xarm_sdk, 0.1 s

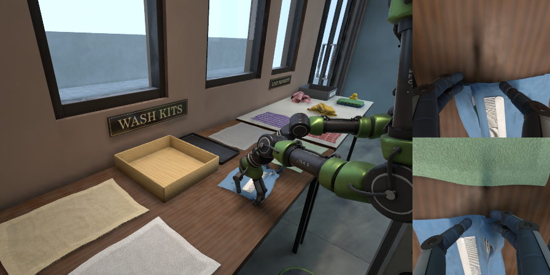R 371 -129 19, 0 -4 -100, -99 -10 0, 32, tips 0 -25 145, 12 24 147, -12 24 146. L 357 117 18, -2 0 -100, 99 -12 -2, 63, tips 0 41 145, 12 -40 147, -12 -40 147. Base. Camera 51 749 546, 58 -71 -41, -76 -64 4
right.set_servo_cartesian([370.9, -128.8, 19.1, 179.8, -2.1, -84.0])
right.set_gripper_position(217)
right.move_thumb(0.0, -25.3, 145.5)
right.move_index(11.5, 23.7, 146.8)
right.move_middle(-11.5, 24.1, 146.5)
left.set_servo_cartesian([357.4, 117.2, 17.9, -178.9, 0.1, 83.1])
left.set_gripper_position(427)
left.move_thumb(0.0, 40.8, 144.8)
left.move_index(11.5, -39.5, 146.6)
left.move_middle(-11.5, -39.7, 146.8)
base.move(0.0, 0.0, 0.0)

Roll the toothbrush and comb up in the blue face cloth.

right.set_servo_cartesian([370.7, -128.8, 17.6, 179.9, -2.2, -84.0])
right.set_gripper_position(220)
right.move_thumb(0.0, -24.9, 145.9)
right.move_index(11.5, 23.7, 146.4)
right.move_middle(-11.5, 24.5, 147.2)
left.set_servo_cartesian([357.4, 117.8, 15.6, -179.1, 0.0, 83.1])
left.set_gripper_position(431)
left.move_thumb(0.0, 40.8, 145.9)
left.move_index(11.5, -39.2, 146.4)
left.move_middle(-11.5, -40.8, 146.7)
base.move(0.0, -0.1, 0.0)
